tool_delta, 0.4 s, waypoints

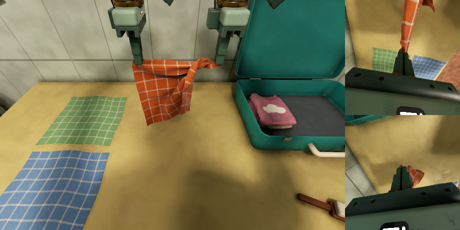R 125 192 393, 1 100 0, 1 0 -100, 2. L -91 192 393, 0 100 0, -2 0 -100, 2. Base. Head 0 46. Camera 1256, 0 72 69, 100 0 0

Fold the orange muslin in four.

R493506500500500474498 L502499500500500507498
